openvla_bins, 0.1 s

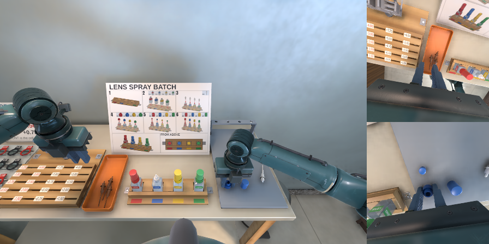R 158 218 578, 0 77 63, 100 -1 1, 24. L -308 110 489, 0 69 72, 100 -1 2, 20. Base. Head 0 40. Camera 1361, 0 -76 -64

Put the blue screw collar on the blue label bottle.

128 120 121 128 125 126 36 128 128 128 128 128 128 47 128 128 128 128 128
